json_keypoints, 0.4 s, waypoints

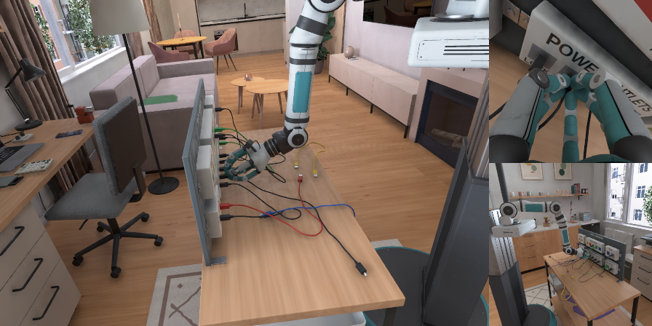R 642 312 901, 76 49 -43, 40 -87 -28, 11, tips 0 -14 145, 11 -4 144, 7 10 145, -8 12 145, -15 -5 146. Base. Camera 146 1029 1410, 45 -75 -48, -88 -47 -9
{"arm": {"points": [550.8, 253.7, 953.0, 635.7, 325.8, 905.7, 648.3, 298.7, 897.2], "thumb": [0.0, -13.8, 145.4], "index": [11.4, -4.1, 144.3], "middle": [6.8, 9.8, 144.6], "ring": [-8.2, 12.4, 145.3], "little": [-15.2, -5.1, 146.0]}, "base": [0.0, 0.0, 0.000]}

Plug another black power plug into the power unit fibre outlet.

{"arm": {"points": [551.7, 253.6, 952.2, 638.1, 324.8, 906.8, 649.6, 300.2, 899.0], "thumb": [0.0, -13.6, 145.0], "index": [10.8, -3.8, 144.0], "middle": [6.9, 9.6, 144.3], "ring": [-7.0, 10.1, 143.8], "little": [-9.7, -3.7, 144.2]}, "base": [0.1, 0.1, 0.000]}
